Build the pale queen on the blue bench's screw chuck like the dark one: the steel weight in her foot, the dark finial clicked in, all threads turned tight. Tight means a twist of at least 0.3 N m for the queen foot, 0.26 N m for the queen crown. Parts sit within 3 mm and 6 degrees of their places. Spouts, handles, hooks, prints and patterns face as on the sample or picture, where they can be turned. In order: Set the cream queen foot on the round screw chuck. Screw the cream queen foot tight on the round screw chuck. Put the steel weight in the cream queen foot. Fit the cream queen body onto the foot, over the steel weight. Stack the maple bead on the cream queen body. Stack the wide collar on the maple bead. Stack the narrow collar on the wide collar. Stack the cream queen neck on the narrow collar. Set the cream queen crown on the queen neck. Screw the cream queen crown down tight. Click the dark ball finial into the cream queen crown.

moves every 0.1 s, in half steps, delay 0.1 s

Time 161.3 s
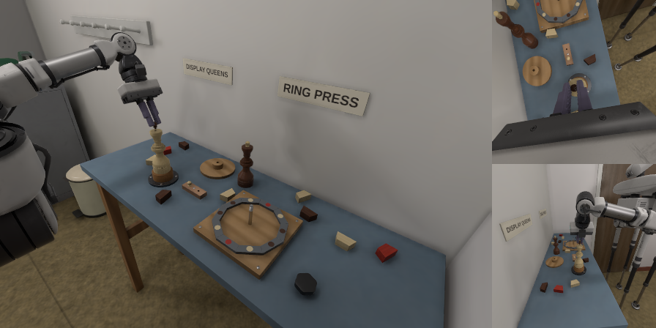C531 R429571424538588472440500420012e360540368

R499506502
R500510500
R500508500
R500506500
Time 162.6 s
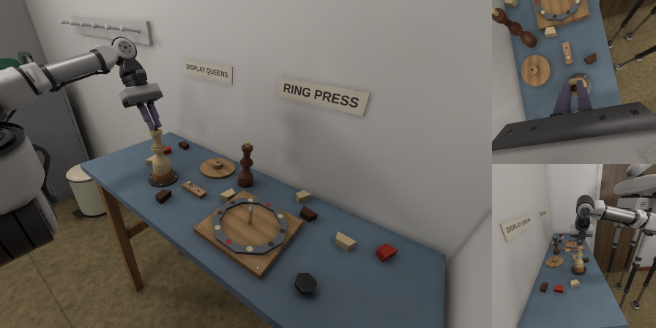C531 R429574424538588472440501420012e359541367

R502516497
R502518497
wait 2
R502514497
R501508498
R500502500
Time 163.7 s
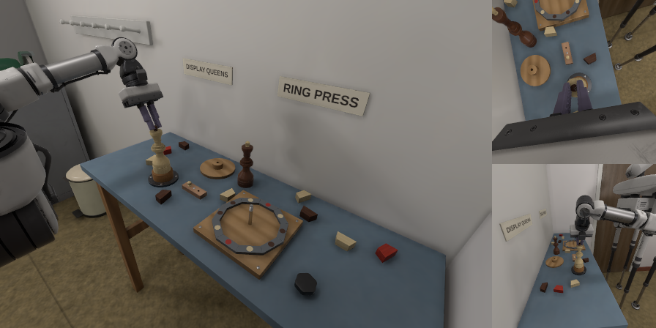C531 R429574424537588472440500420012e360541368

hold
hold
R498492499500500500515
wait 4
R499500502
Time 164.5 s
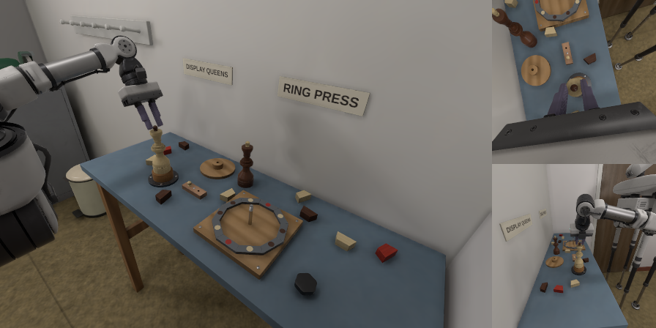C531 R429573424538588472440500420027e360541367

hold
hold
hold
R500490497
R500474497500500500508
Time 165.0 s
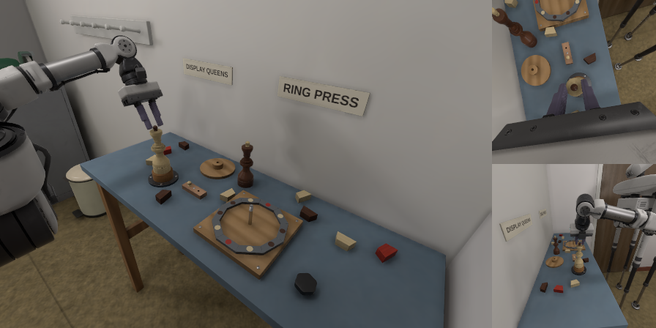C531 R429573424537588472440500420027e360541367

R500448490
R499430479500500500515e500460490
R497424465e492456478
R498430458500500500518
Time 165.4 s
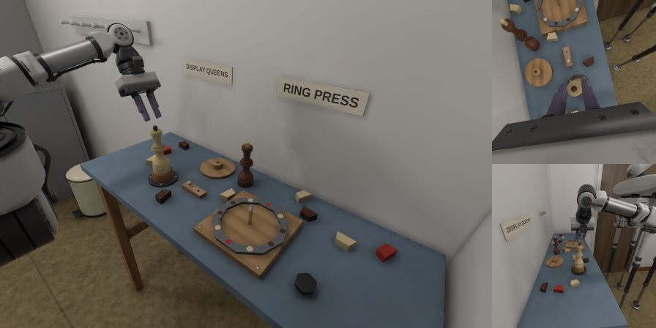C531 R429561421537588472440500420031e359533365

R500450462
R500470474
R500488487
R500496497
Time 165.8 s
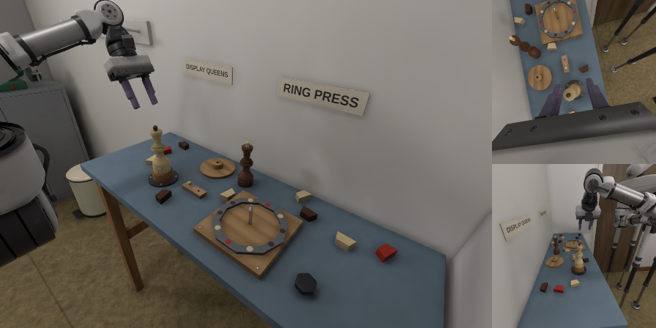C531 R429552414538588472440500420045e358530362

hold
hold
hold
hold
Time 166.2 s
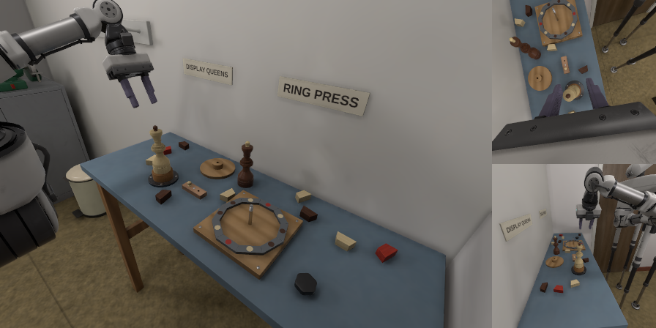C531 R429552414538588472440500420045e358530362

hold
hold
hold
hold
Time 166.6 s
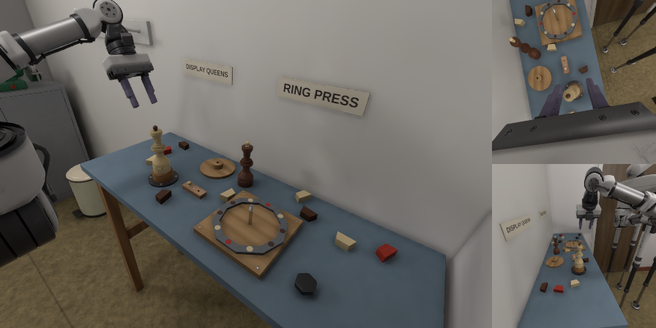C531 R429552414538588472440500420045e358530362

done
